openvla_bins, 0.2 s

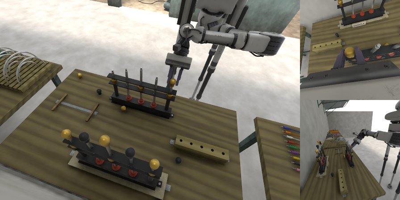R 105 -82 679, -25 96 11, -95 -26 14, 30. Base. Camera 1556, 5 -62 -78

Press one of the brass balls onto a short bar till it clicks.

128 130 131 128 128 128 0 128 128 128
